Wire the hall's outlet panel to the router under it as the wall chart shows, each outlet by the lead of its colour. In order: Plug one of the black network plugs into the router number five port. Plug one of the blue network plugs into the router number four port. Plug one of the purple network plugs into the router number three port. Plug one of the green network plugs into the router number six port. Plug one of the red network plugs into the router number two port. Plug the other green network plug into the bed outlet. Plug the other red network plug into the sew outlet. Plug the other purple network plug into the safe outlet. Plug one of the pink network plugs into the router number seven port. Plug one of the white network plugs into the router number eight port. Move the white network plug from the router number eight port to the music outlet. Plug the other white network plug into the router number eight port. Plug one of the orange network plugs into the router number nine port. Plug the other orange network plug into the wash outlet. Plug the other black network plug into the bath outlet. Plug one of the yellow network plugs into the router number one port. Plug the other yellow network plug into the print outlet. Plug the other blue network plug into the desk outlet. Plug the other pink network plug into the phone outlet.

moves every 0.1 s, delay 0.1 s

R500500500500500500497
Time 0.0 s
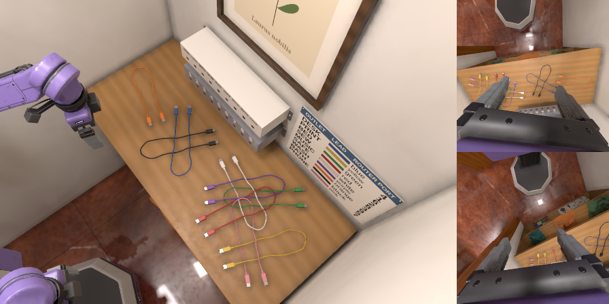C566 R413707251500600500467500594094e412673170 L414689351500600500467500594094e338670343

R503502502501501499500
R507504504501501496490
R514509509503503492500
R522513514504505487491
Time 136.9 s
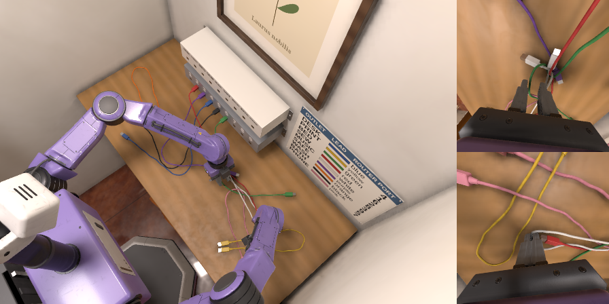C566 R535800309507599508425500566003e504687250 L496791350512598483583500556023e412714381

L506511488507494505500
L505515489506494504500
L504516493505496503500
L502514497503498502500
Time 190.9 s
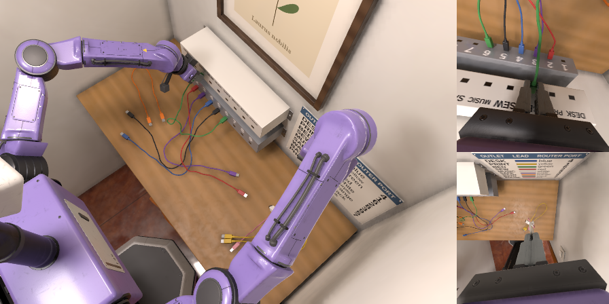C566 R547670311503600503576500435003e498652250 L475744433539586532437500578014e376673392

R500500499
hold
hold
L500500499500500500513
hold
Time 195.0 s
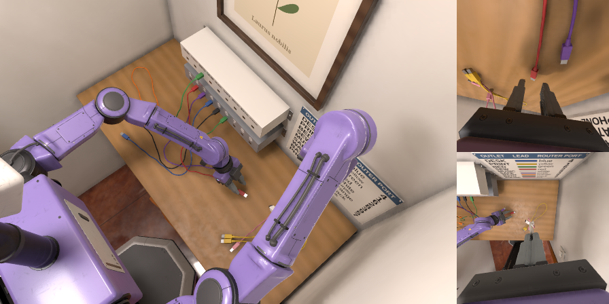C566 R547670311503600503576500435003e498652250 L512790343541586471558500581033e416706378

L501501500503499499500
L501502500506499497500
L502503498511498494500
L503505498515498491500e512475491
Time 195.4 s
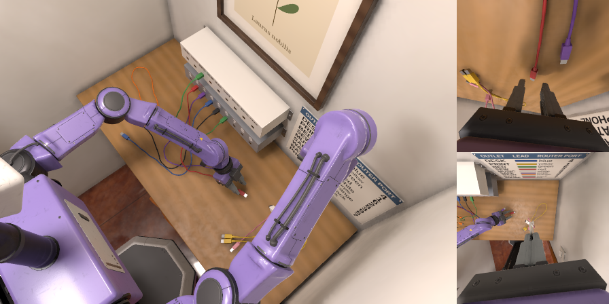C566 R547670311502600503576500435003e498652250 L512790343542587473558497582033e417705378

L503509497515498491500e515478487
L502513498513499492500e512489488
L501517498508499494500
L500520499
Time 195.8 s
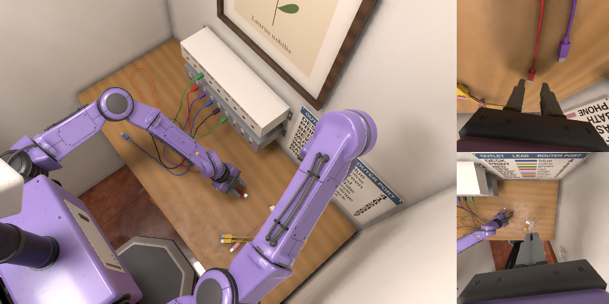C566 R547670311502600503576500435003e498652250 L513793343552585489554477581033e421698374

L500517500
L500511500501500500500
L500505501
hold
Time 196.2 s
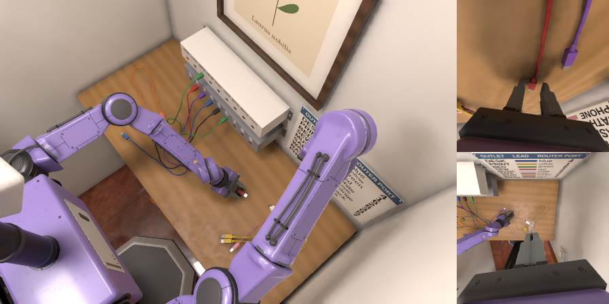C566 R547670311502600503576500435003e498652251 L513799342554584492553473580033e423701373

hold
L500501500500500500467
hold
hold
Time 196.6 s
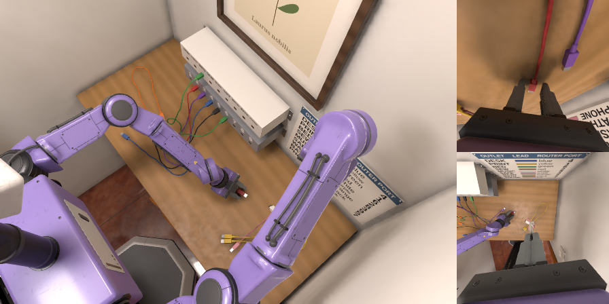C566 R547670311503600503576500435003e498652251 L513799342554584493553473580033e423701372

L500500500
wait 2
L500497500
L500493500
L498484500
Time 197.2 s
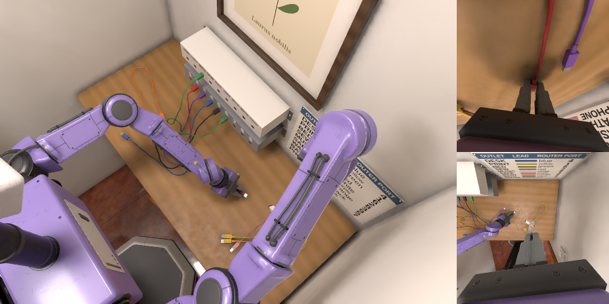C566 R547670311502600503576500435003e498652251 L513799342554584493553473580014e423701372

L494477500500499501500
L483474502501495503500
L469477503502492506500
L453484505503488509500e483476514
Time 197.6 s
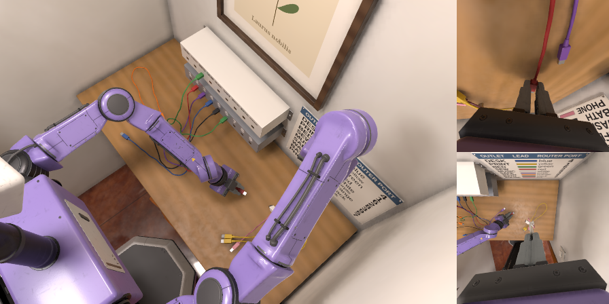C566 R547670311502600503576500435003e498652251 L511793342553584494552473581014e421695374

L441491506503485512500
L434496506503483513500
L431498506502482514500
L430499506502482514500
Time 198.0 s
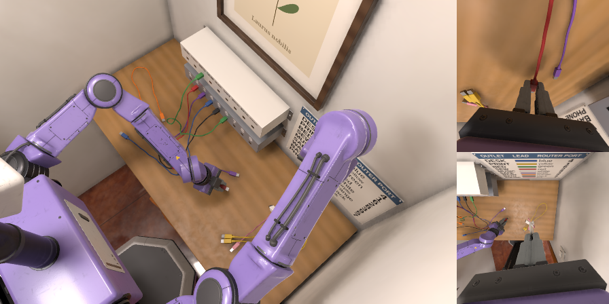C566 R547670311502600503576500435003e498652251 L493788345543590505541476588014e415687379

L430499506501482515500e483481507
L431498508500482514500e480482508
L434496512499482513500e476483510
L440490520498482510500e466482513
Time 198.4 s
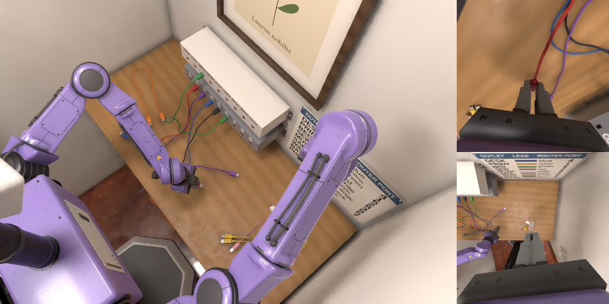C566 R547670311502600503576500435003e498652251 L468787347526596514525480595014e408679383

L447484529498482507500e455482516
L453479538497483504500e442484517
L459475542497483502500e434484515
L469471543497484500500
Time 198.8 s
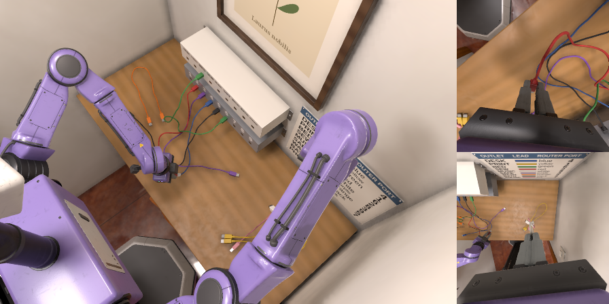C566 R547670311502600503576500435003e498652250 L449782356515598515506484599014e393673388

L480466541497484498500
L496460539497485496500
L510455538498486494500e460492497
L520452538499487492500e471494496
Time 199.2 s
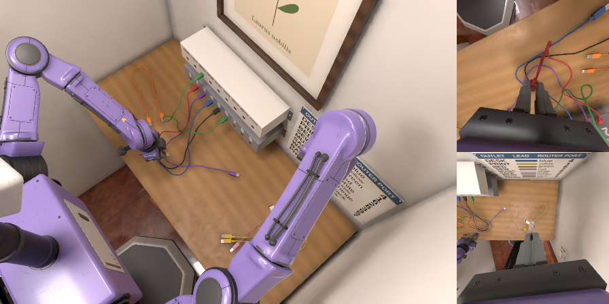C566 R546670311503600503576500435003e498652251 L441771371514598514486488598014e371668391

L525452538500487491500e479494496
L527453539500486490500e487494496
L528456541501486490500e493494496
L530460544501485489500
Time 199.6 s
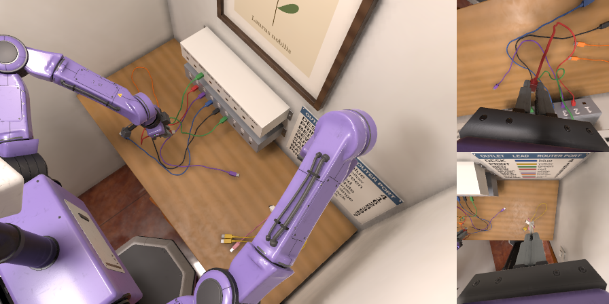C566 R547670311502600503576500435003e498652250 L449754384522596515470492595014e362666390

L532466546502484488500
L534472549503483487500
L534478550504484488500e516498501
L533488547504485489500
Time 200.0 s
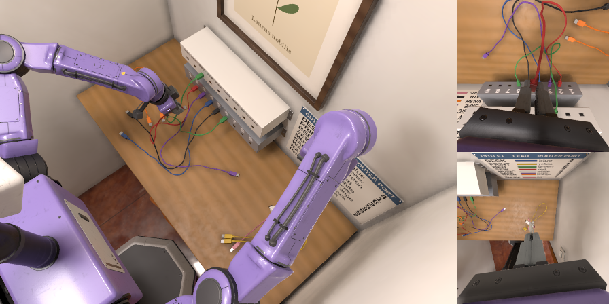C566 R547670311503600503576500435003e498652251 L460741400532592522451496587014e364664388

L532498543503488491500
L529508535502492494500
L525514527502496496500
L518513517
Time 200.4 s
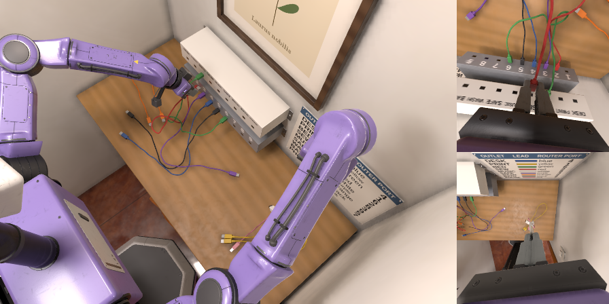C566 R547670311503600503576500435003e498652250 L472739416537588530438500578014e373664389

L512509510
L506505505
hold
hold
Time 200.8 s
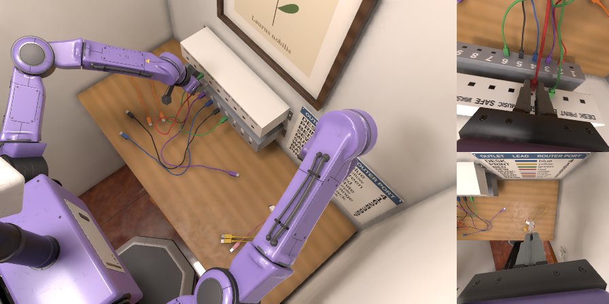C566 R547670311502600503576500435003e498652250 L477742421538587531437500577014e379666389

hold
L502501501
L504501503
L507501505
L508500506
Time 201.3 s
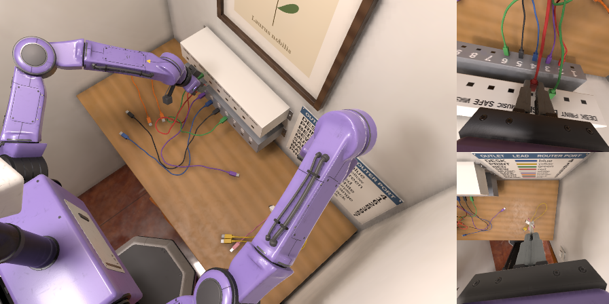C566 R547670311503600503576500435003e498652250 L478743421539587531437500577014e380667389

L508500506e507507502
L507500506e506507502
L507500507e506505501
L508501507
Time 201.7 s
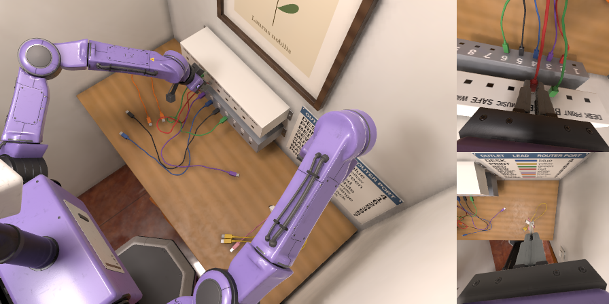C566 R546670311503600503576500435003e498652250 L480743423538587531437500577014e382668390

hold
hold
hold
L503500503500500499510
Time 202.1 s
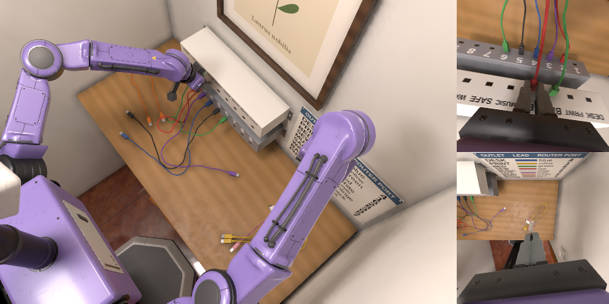C566 R546670311503600503576500435003e498652250 L481743424538587531437500577014e383669389

L501500501500500500507
L499501499
L497500497
L497500498
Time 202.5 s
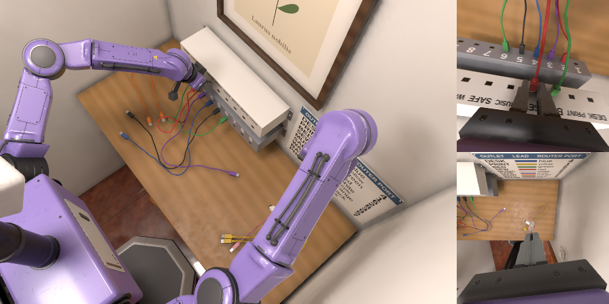C566 R547670311502600503576500435003e498652250 L482743424538587530437500578021e383669389

L499502499501500499500
L500503501
L501503501
hold
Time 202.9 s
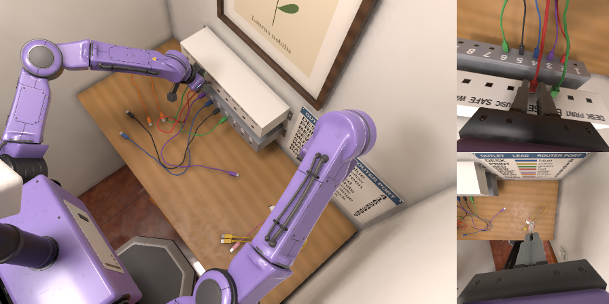C566 R546670311503600503576500435003e498652250 L481744424538587531437500578021e383669389

hold
L500499500500500499479
hold
L500500500
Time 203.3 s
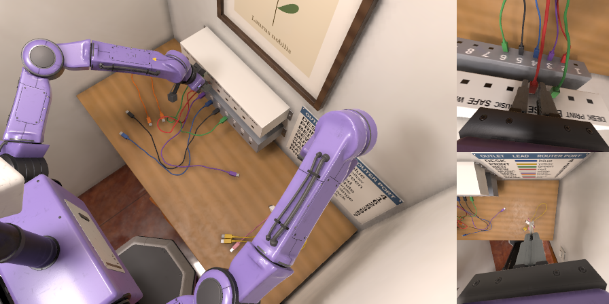C566 R547670311502600503576500435003e498652250 L481744424538587531437500578014e383669390

hold
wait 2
L502500502
L505500504501500500500
L509500508502500499500
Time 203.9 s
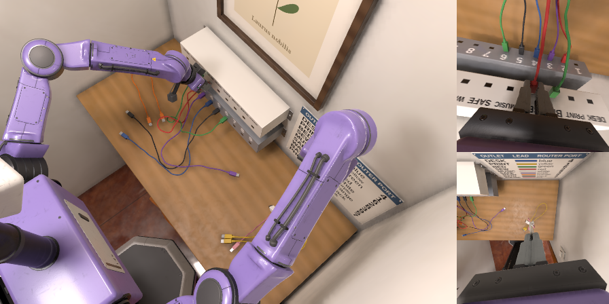C566 R547670311503600503576500435003e498652250 L481744424539587531437500578014e383669390

L512501510502500498500
L513501511502500497500
L511501509
L507501507
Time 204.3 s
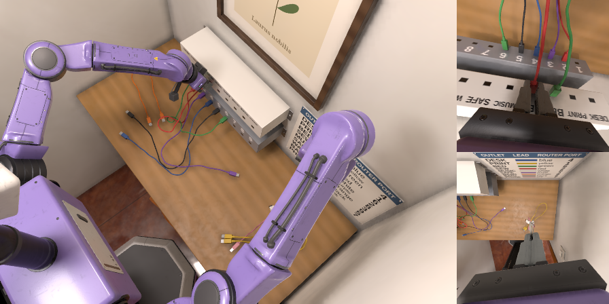C566 R546670310503600503576500435003e498652251 L483744425539587531437500578014e385670389

R505503503 L505500504501500499500
L501500501500500500500
R503502503 L497500498
L497500498500500500500
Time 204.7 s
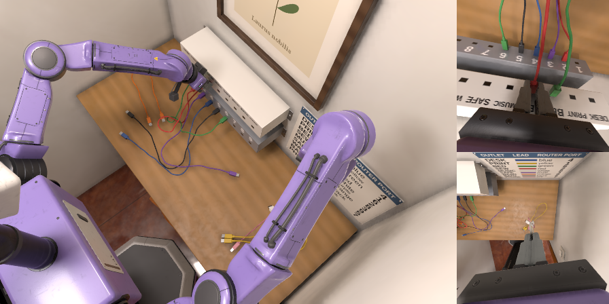C566 R546670311503600503576500435003e498652250 L483744425539587531437500578014e385669389

hold
hold
hold
L498500498
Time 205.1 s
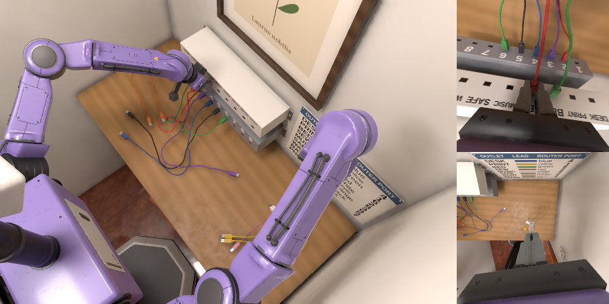C566 R547670311502600503576500435003e498652250 L483744425539587532437500578014e384669389

hold
L498500498500500500509
hold
L498500498499500500512
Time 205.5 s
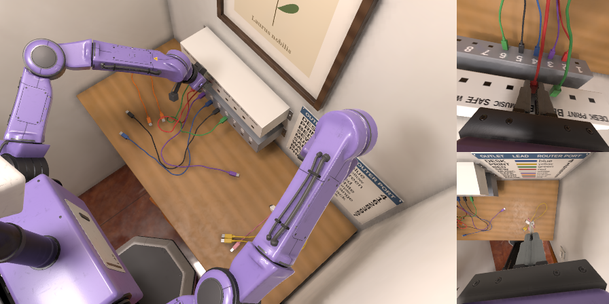C566 R547670311502600503576500435003e498652250 L482744425539586532437500578015e384668389

L498499498499500501500e499502501
Le499502501
hold
L499498499
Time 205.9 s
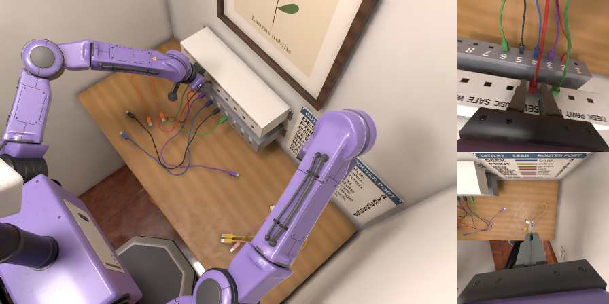C566 R546670311503600503576500435003e498652250 L482744424539587531437500578027e383669389

L497494497
L492486493
L485477488
L481472482500501500500
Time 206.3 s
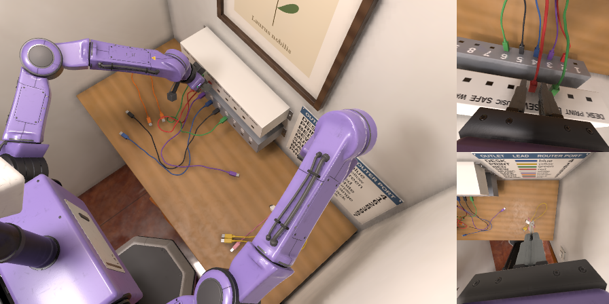C566 R547670311502600503576500435003e498652250 L481742423539587531437500578027e382668389

L482472476500504500500e472489497
L490479471500508500503e479494498
L503489467500513500500e489499500
L514498465500518500500
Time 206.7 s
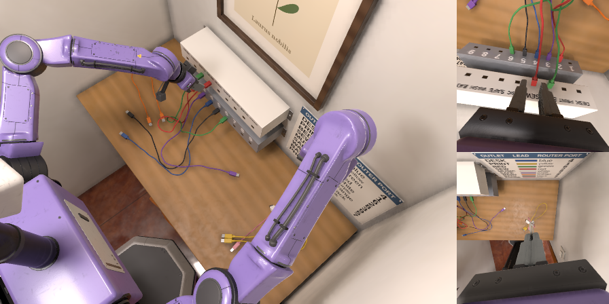C566 R546670311502600503576500435003e498652251 L475733416540587530440500580030e373664388

L520504464499521501500
L523506464499522501500
L523507463500523500500
L523507463500523499504e515510503
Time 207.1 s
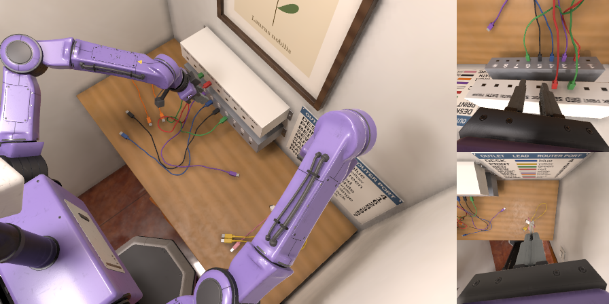C566 R547670311503600503576500435003e498652250 L481733404545587520461500592030e374664389

L523507463500523499500e516512504
L523510463499523500500e518513503
L523516463499523500500e521515503
L522524463499523500500
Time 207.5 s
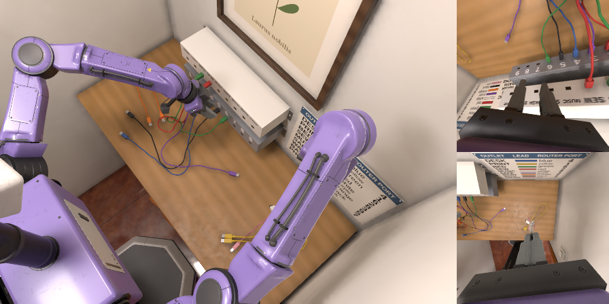C566 R546670311503600503576500435003e498652250 L489736390549587506488500599033e380668390

L522531463500522499500
L521537463500522499500
L521540463500522499500
L521541464500522500500
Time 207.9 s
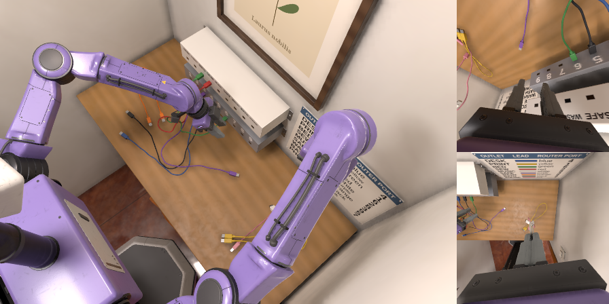C566 R547670311503600503576500435003e498652250 L497746377549587492515500599034e390674390

L519542466500521500500e530533496
L516544473500517500500e525535496
L510546481500511499500
L505547490500506499500
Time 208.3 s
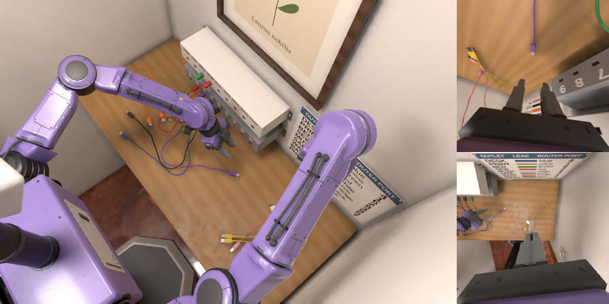C566 R547670311503600503576500435003e498652250 L503761365545587480540500592034e400685388

L501548496
L500547499
L500546500
L500539500e506525496
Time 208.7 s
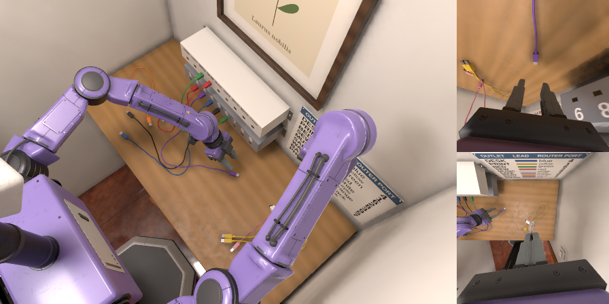C566 R547670311503600503576500435003e498652250 L505777362544587477545500589034e405695387

L499529501e504519497
L499517501
L499508500
L499504500500500500500
